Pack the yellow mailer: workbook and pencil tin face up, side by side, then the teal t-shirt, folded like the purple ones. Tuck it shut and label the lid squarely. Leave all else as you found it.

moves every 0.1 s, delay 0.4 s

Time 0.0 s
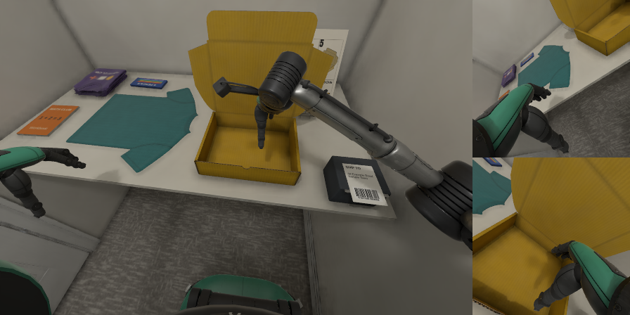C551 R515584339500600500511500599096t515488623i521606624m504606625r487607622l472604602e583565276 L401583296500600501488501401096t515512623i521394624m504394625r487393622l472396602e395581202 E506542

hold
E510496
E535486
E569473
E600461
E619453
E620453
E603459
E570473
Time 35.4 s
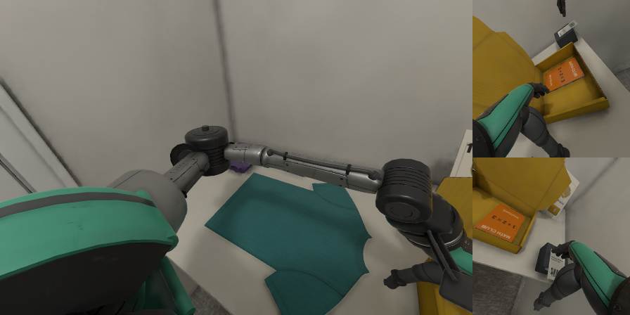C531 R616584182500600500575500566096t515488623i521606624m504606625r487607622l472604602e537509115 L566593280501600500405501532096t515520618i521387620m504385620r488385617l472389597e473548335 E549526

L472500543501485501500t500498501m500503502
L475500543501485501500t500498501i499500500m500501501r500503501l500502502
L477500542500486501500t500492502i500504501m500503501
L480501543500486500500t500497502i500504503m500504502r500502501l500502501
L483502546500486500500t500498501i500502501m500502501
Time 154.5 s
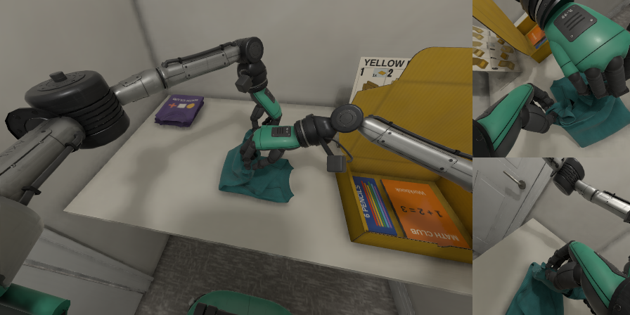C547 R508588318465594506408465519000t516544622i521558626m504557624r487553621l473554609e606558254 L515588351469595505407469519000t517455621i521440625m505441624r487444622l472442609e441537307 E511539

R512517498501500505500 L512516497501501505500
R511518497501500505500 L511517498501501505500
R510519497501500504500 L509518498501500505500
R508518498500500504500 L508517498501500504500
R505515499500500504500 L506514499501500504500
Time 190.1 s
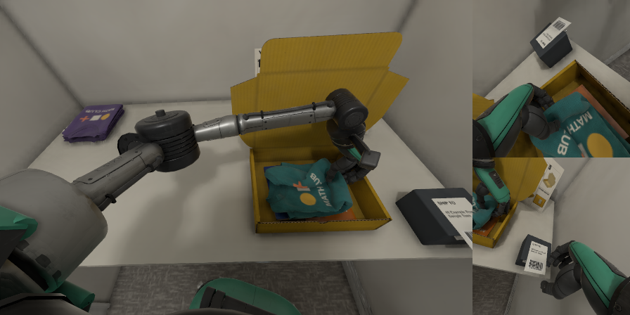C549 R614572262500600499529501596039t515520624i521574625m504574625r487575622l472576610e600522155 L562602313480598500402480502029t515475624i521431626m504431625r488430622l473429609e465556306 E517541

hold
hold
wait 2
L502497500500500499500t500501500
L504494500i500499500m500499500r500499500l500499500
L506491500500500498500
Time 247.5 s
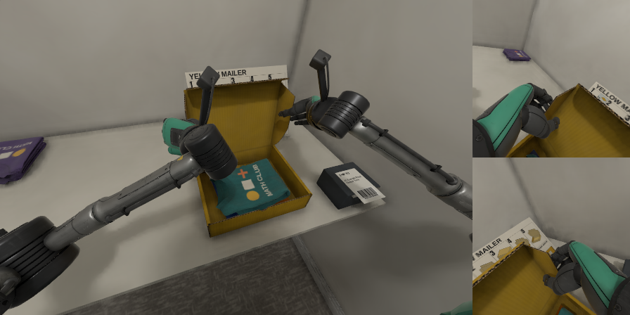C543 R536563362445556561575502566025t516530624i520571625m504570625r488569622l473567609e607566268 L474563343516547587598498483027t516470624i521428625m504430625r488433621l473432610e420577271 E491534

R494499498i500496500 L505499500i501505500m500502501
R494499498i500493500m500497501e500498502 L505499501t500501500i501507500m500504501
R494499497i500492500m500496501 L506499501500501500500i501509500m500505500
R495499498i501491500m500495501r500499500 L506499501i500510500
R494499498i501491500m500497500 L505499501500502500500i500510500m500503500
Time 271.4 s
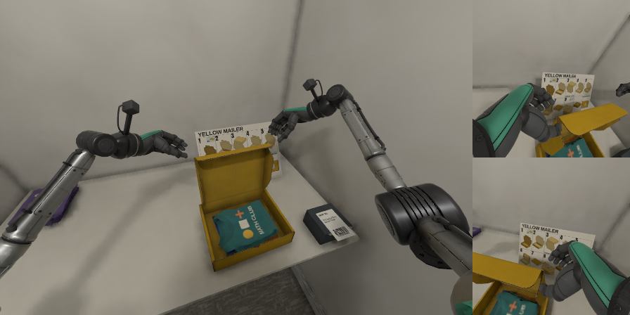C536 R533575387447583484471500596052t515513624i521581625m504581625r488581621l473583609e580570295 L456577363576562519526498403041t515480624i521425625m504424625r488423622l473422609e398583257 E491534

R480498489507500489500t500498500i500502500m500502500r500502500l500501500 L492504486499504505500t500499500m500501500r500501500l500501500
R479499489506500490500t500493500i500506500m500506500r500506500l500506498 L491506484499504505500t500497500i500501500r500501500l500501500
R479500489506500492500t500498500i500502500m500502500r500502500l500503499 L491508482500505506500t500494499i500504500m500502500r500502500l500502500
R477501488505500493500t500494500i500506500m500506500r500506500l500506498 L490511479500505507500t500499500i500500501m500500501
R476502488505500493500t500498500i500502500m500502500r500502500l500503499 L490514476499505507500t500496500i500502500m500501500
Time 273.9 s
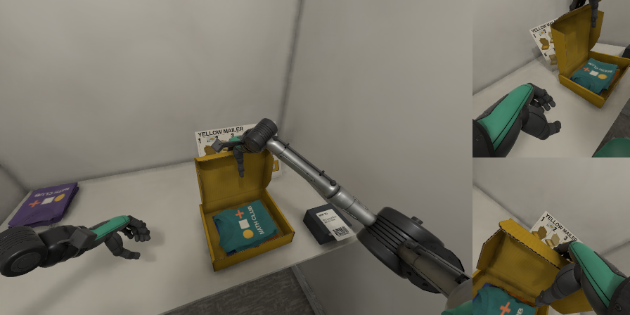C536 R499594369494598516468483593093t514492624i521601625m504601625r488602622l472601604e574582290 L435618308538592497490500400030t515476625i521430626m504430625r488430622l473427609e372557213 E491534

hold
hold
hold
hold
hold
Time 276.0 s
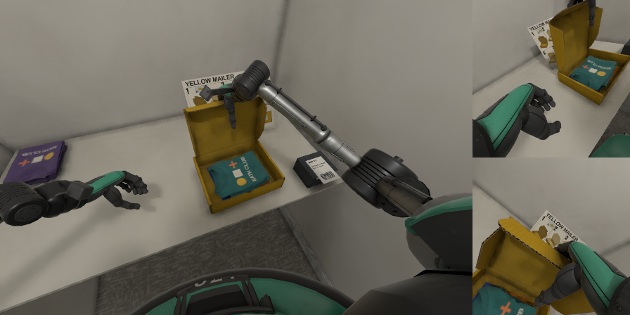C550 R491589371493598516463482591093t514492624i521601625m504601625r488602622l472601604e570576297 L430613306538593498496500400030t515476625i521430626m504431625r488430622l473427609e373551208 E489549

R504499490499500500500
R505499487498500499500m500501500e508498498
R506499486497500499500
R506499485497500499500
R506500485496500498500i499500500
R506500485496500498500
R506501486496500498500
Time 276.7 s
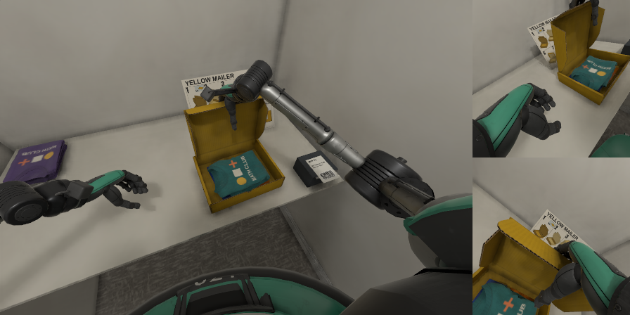C550 R493589367494599515463484591096t515492624i521602625m504602625r488603622l472601604e573576296 L430613306538593498496500400030t515476625i521430626m504431625r488430622l473427609e373551208 E489549

R506502486495500498500
R506502486495500498500
R506503486496500499500
R506503486496500499500i500498501
R506504486496500498500
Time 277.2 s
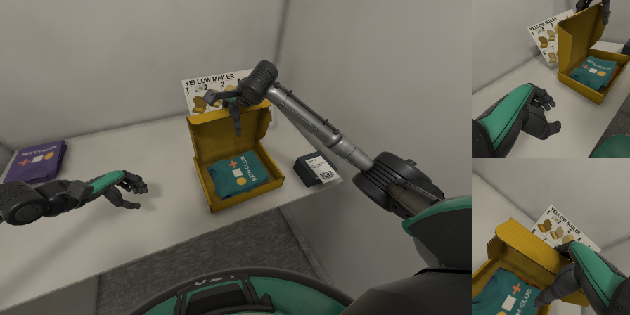C550 R496589358497600507462493592096t515491624i521603625m504602625r488603622l472601604e576577294 L430613306538593498496500400030t515476625i521430626m504431625r488430622l473427609e373551208 E489549

R505504487496500498500
R505505487495500498500
R505505487495500498500i501499500
R505505487496500498500
R505506488496500498500
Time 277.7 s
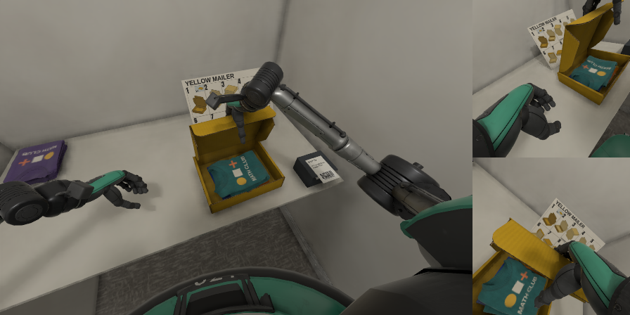C550 R499591351500600500462500593096t515491624i521602625m504602625r488603622l472601604e579577292 L430613306538593498496500400030t515476625i521430626m504431625r488430622l473427609e373551208 E489549

R505506488496500499500
R505506488496500499500t500502500i500504499m500498500r500498500l500499501
R504507489496500498500t500506501i500502499r500495500l500497502
R503507491496500498500t500508502i500501500m500498501
R503509492496500499500t500507502i500497501m500497501r500496500l500497502
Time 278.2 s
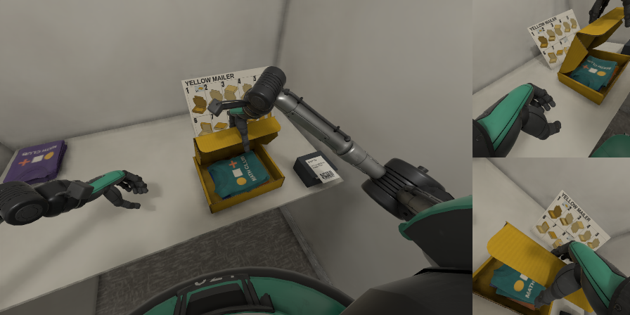C550 R502594344503600493463508592094t515491624i521599626m504602625r488603622l472601604e581578290 L430613306538593498496500400030t515476625i521430626m504431625r488430622l473427609e373551208 E489549

R503510492497500499500t500505501i500496501m500496500r500497500l500498501
R503509493m500497500
R502506496
R501503498
Rt500501499m500499500r500499500
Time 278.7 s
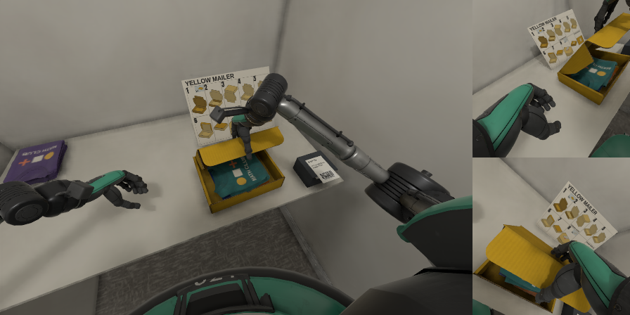C550 R504598339505599487463514592086t516499626i521601626m504600626r488598622l472597606e582579288 L430613306538593498496500400030t515476625i521430626m504431625r488430622l473427609e373551208 E489549

hold
Rt500501500m500499500r500499500
Rt500501500i500497500m500498500r500498500l500498501
Rt500502500m500497500
hold
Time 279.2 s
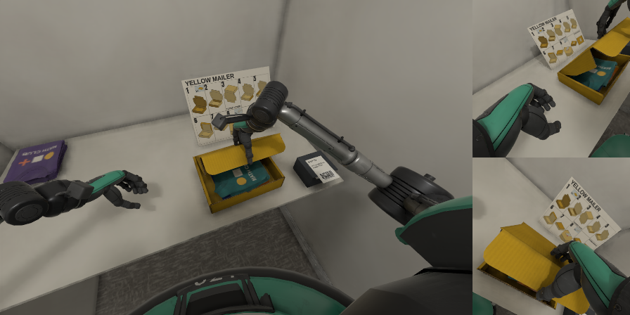C550 R504600338505599486463515592081t516503626i521599626m504598625r488596622l472596606e583580287 L430613306538593498496500400030t515476625i521430626m504431625r488430622l473427609e373551208 E489549

Rr500499500
R500500500499500500500t499496499i500502500m501500500r500498500l500498501
R499502504496500498500t499501499m501500500r500495500l500496502
R497504507494500497500t499506499m500500501r500493500l500496502
R498506503499499499500t500502500i500501500m499499500r500501500l500501500
R501507498506500503500t500502500i500496500m499496500r500502500l500502499
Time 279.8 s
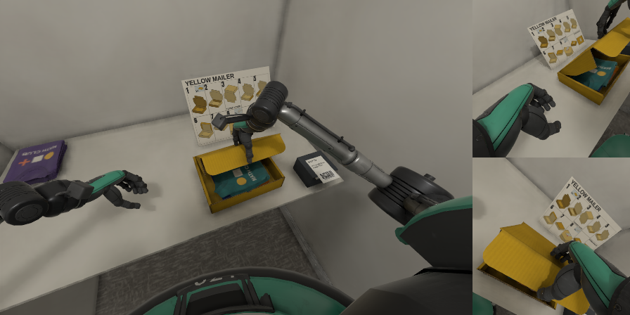C550 R504600338505599486463515592077t516505626i521597626m504597625r488593622l472594607e583580287 L430613306538593498496500400030t515476625i521430626m504431625r488430622l473427609e373551208 E489549

R503508494509500504500t500503500i500494500m500495499r500502500l500502499
R503507493509500504500m500496500
R503508494509500504500t500504500i500497500m500496500l500499501
R503508495509500504500t500505500i500497500m500496500r500499500l500497501
R502508495510500504500i500497500m500496500
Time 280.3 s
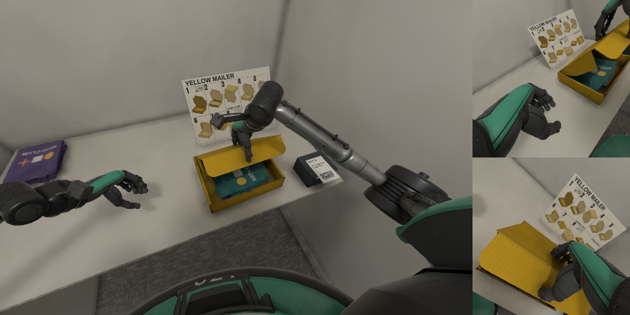C550 R504603339505599487463514592074t515506625i521597626m504594625r488591622l472592608e584581286 L430613306538593498496500400030t515476625i521430626m504431625r488430622l473427609e373551208 E489549

R502508495510500504500t500505500i500497500l500497501
R503509495509500504500i500497500m500496500r500499500
R502509495509500504500t501505500i500497500l500500499
R502509495510500504500i500497500m500496500l500500499e514498486
R502509496510500504500t500505500i500497500r500499500l500499499e513498486
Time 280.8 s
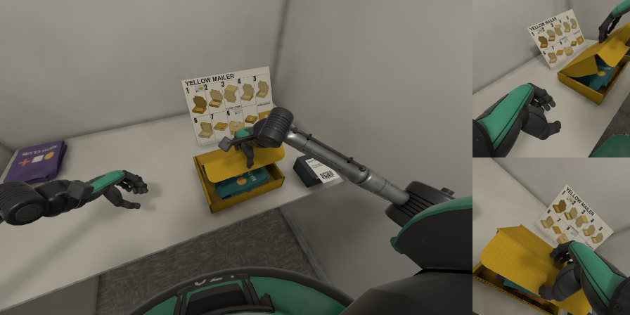C550 R505607337498600504462495593065t515510625i521591626m504590625r488590622l473587610e592582277 L430613306538593498496500400030t515476625i521430626m504431625r488430622l473427609e373551208 E489549

R502509496509500504500m500496500l499501499
R502509496509500504500t500505499i500497500l499501498
R501509496510500503500t500505499m500496500r500499500
R501509497510500503500i500497500l499500498
R501510497510499504500t500505500i500497500m500496500
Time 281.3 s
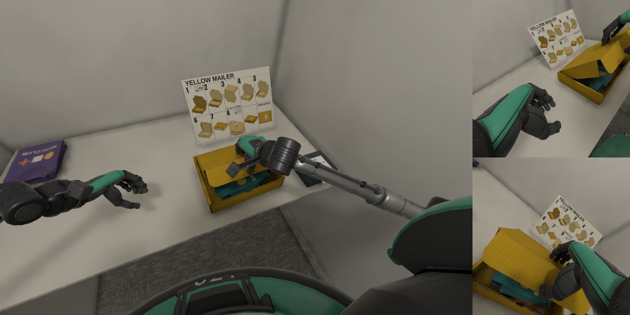C550 R506611335491597521464477590059t515513625i521588626m504587625r488589622l474582611e599582269 L430613306538593498496500400030t515476625i521430626m504431625r488430622l473427609e373551208 E489549

R501510497510499504500m500496500l500499500
R501509497509500504500t501505500i500498500r500499500l500499500
R501509497508500504500t501506500i500497500m500496500l500498500
R501509498506500503500l500498500
R501509498504500502500m500496499l500498500 L500500500
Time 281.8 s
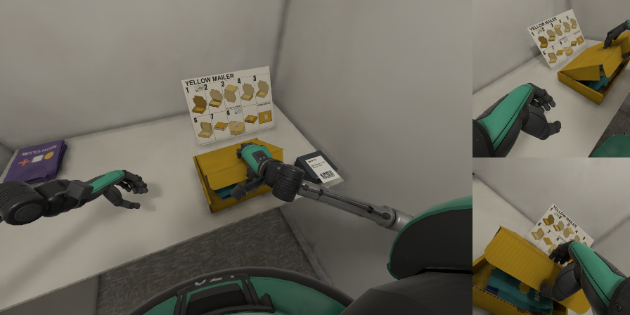C550 R506615334485591538465459584054t515516624i521585626m504584625r488588622l472583609e602583261 L430613306538593498496500400030t515476625i521430626m504431625r488430622l473427609e373551208 E489549

R501508498504500501500t501506499i500497499m500496499r500499500l500498500
R501507498504500501500
R500505499i500497500m501496500
Rl500499500
Rr500499500
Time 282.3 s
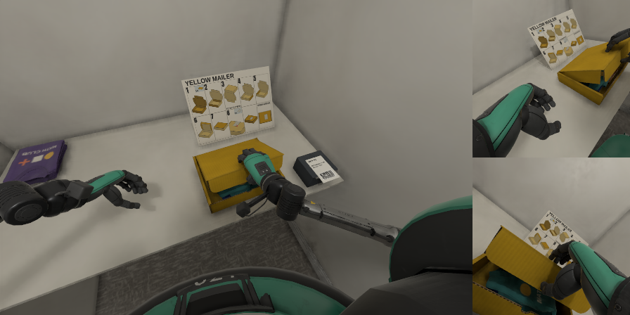C550 R507619332480585548468448579050t515518624i521583626m504582625r488587622l472580609e603584254 L430613306538593498496500400030t515476625i521430626m504431625r488430622l473427609e373551208 E489549

R500500500
hold
Rt500506500m500495499
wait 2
R500502500503500501500
R500505499505500502500
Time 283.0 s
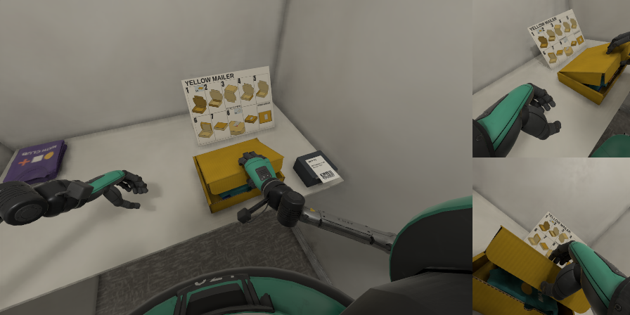C550 R507620332479584551468445577048t515518624i521582626m504581625r488586622l472578609e603585253 L430613306538593498496500400030t515476625i521430626m504431625r488430622l473427609e373551208 E489549

R500506499505500503500t501507499i500497500l500499500
R500505499505500502500
R500505499505500502500
R500505499504500502500
R500505499504500502500
R499505499505500502500
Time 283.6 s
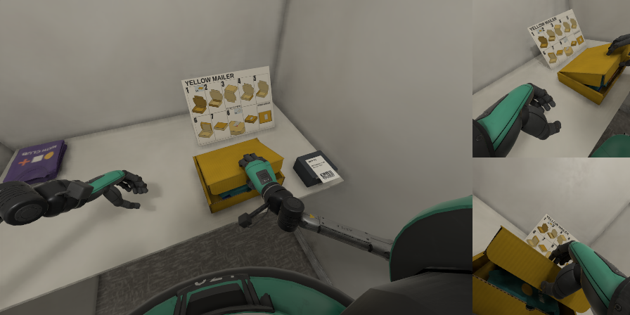C550 R507622332477578558470438573046t515520624i521581626m504580625r488586622l472578609e602586249 L430613306538593498496500400030t515476625i521430626m504431625r488430622l473427609e373551208 E489549

R499505500505500502500
R500504500504500502500i500497499m500495499r500499500l500499500
R500503500
R500501500501500500500
hold
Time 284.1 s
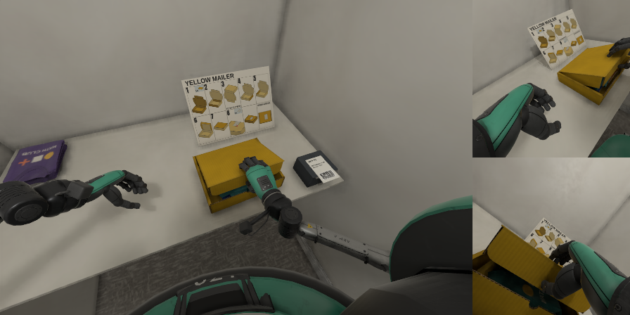C550 R507624332474573563472432568044t515520624i521580626m504580625r488586622l472577609e600589245 L430613306538593498496500400030t515476625i521430626m504431625r488430622l473427609e373551208 E489549

hold
hold
R500501500501500501500
R500503501502500501500
R500505500502500501500
R500506500502500501500
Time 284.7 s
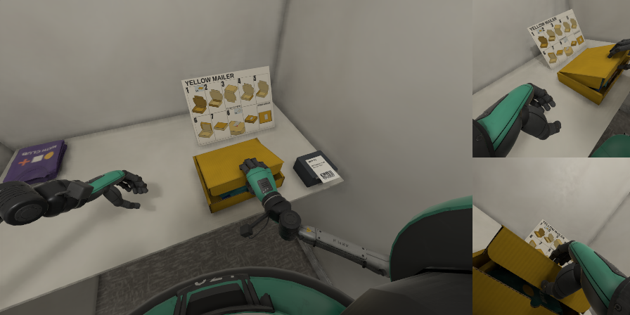C550 R507625331474572565473430566043t515520624i521579625m504579625r488585622l472577609e600589244 L430613306538593498496500400030t515476625i521430626m504431625r488430622l473427609e373551208 E489549

R500507500503500501500
R501506499503500501500
R501506499502500501500
R501506500502500501500
R501506500503500501500
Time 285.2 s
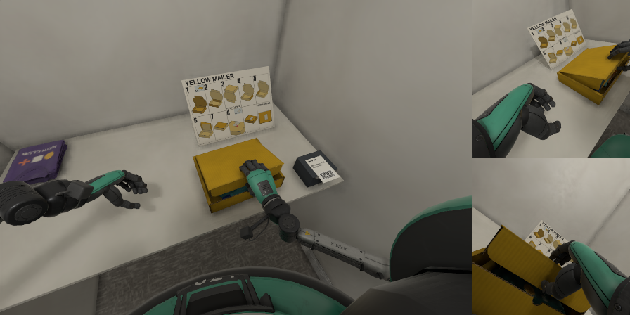C550 R507627331472568568474427563043t515521624i521579625m504578625r488585622l472577609e599590242 L430613306538593498496500400030t515476625i521430626m504431625r488430622l473427609e373551208 E489549

R501505500503500501500
R501505500503500501500
R501505500503500501500
R501505500502500501500
hold
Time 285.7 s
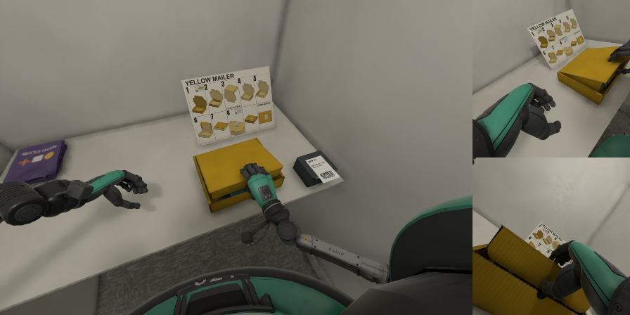C550 R508630331471564571475423559043t515520624i521579625m504578625r488585622l472577609e598591242 L430613306538593498496500400030t515476625i521430626m504431625r488430622l473427609e373551208 E489549

hold
hold
R501496500495501498500t500506499l500499500
R502493500490501496500t500505499
R502493499487500495500t500502500i500499500m500499500e508493503
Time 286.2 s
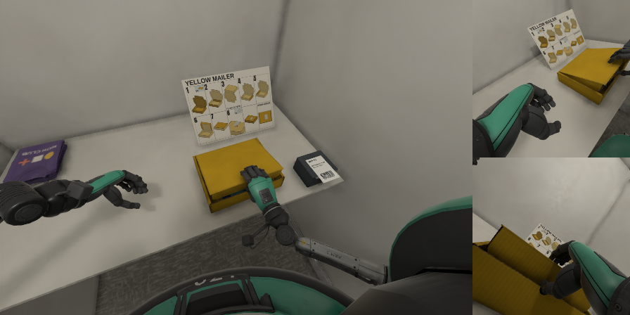C550 R508631331470562573476421557043t516520624i521579625m504578625r488585622l472577609e597591242 L430613306538593498496500400030t515476625i521430626m504431625r488430622l473427609e373551208 E489549

R501495499485500494500t500499500i500501500m500501500r500501500l500501500e508492511
R501497499484501494500t500498500m500501500r500502500l500502500e508492516
R501498499483500494500t500501500r500501500
R501500498484500493500t500499500i500501500r500501500l500502500
R501501497485500494500t500497500i500502500m500501500r500503500l500503500
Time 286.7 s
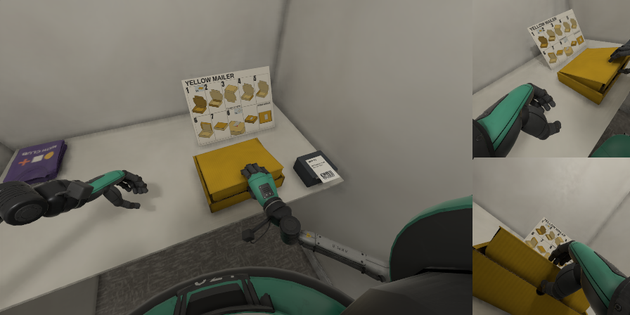C550 R509629330476576560471435570045t516519624i521580625m504579625r488585622l472576609e600589243 L430613306538593498496500400030t515476625i521430626m504431625r488430622l473427609e373551208 E489549

R501502497487500495500i500503500m500502500r500502500l500503500
R501503498489500496500i500502500r500501500
R501505498492500496500t500498500m500501500r500498500l500502500
R501506498493500497500r500497500
Ri500498500r500496500
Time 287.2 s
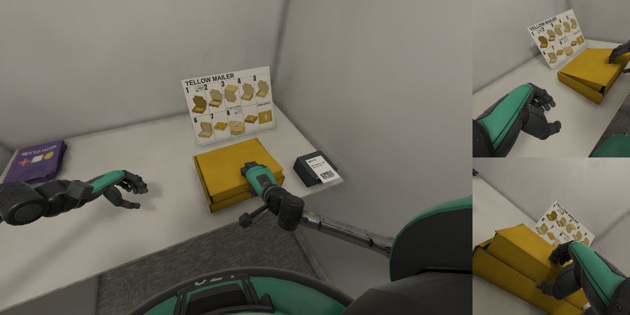C550 R509630327486592535465462586052t516517624i521583625m504584625r488588622l472580609e603585253 L430613306538593498496500400030t515476625i521430626m504431625r488430622l473427609e373551208 E489549

Rm500498499r500496500
R500501500
Rm500497500
Rm500498500
R500502500498500499500m500498500
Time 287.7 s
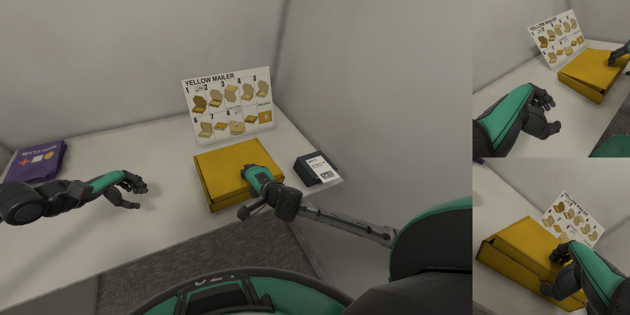C550 R510632326489595528464470588053t515515624i521582625m504585625r488584622l472582609e602585256 L430613306538593498496500400030t515476625i521430626m504431625r488430622l473427609e373551208 E489549

R501504499497500499500m500498500
R501504500
R500503500
R500503500
R500504500
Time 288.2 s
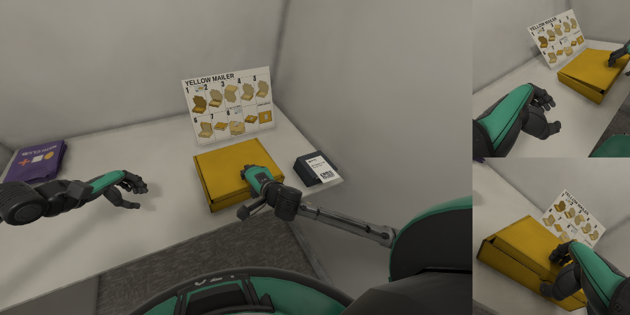C550 R510633326489596526464472589052t515515624i521582625m504584625r488583622l472582609e602585256 L430613306538593498496500400030t515476625i521430626m504431625r488430622l473427609e373551208 E489549

R500504500
R500504500
R500504500
R500504500499500500500
R500504500m500499501
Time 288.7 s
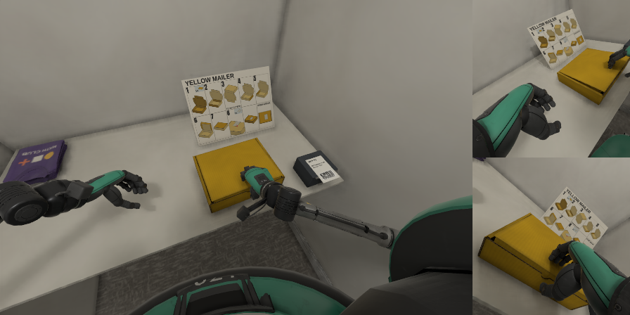C550 R510635326489596526464472589052t515515624i521582625m504583625r488583622l472582609e601585256 L430613306538593498496500400030t515476625i521430626m504431625r488430622l473427609e373551208 E489549

R500503500
R500503500m500500501
R500504500
R500504500
R500504500
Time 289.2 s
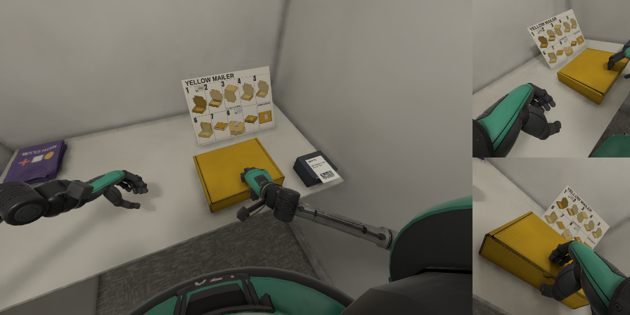C550 R510637326489596525464473589052t515515624i521582625m504582625r488583622l472582609e601586256 L430613306538593498496500400030t515476625i521430626m504431625r488430622l473427609e373551208 E489549

R500504500m500501500
R500504500
Rm500501500
hold
R500500500
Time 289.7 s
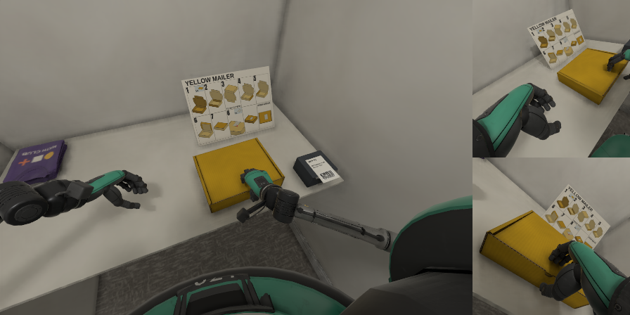C550 R510638326489596525464472589052t515515624i521582625m504583625r488583622l472582609e601586255 L430613306538593498496500400030t515476625i521430626m504431625r488430622l473427609e373551208 E489549

hold
hold
hold
hold
R500500501500500500500m501501500
R500496500m501500500r500499500
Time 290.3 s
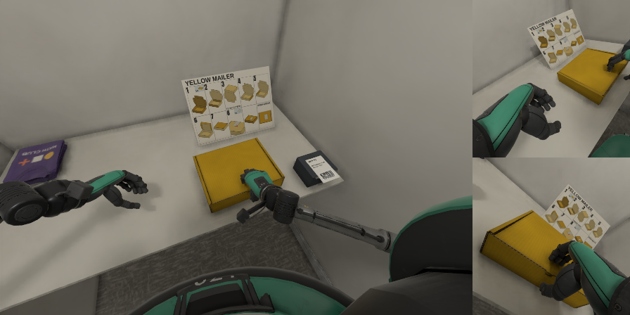C550 R510638326489596525464473589052t515515624i521581625m504583625r488583622l472582609e601586255 L430613306538593498496500400030t515476625i521430626m504431625r488430622l473427609e373551208 E489549

R501488499
R504480497501500500500t500499500i500499500m500498500r500498500l500502500
R510475495504501501500t500498500m499497500l501502500
R519475494508502503500l501500500
R530479495509503503500
R537485496510503503500t500501500m500501500r499499500
R541491496511503504500t500505499i500497500m500499500l500499500e528458487
